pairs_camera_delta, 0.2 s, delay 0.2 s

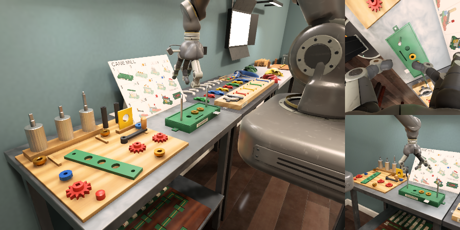R 73 -126 856, -1 93 37, -30 -36 89, 45, tips 0 -35 158, 30 124 157, 0 33 160, -30 124 157. Base. Camera 384, 0 -93 -37

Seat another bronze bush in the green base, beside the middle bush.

position x=-33 y=+36 z=-71 rotation rx=-0.2 ry=+15.8 rz=+5.8 grip=+1 thumb thumb_x=+0 thumb_y=+0 thumb_z=+0 index index_x=+0 index_y=+0 index_z=+0 middle middle_x=+0 middle_y=+0 middle_z=+0 ring ring_x=+0 ring_y=+0 ring_z=+0 | base forward=+0 left=+0 turn_left=+0.0
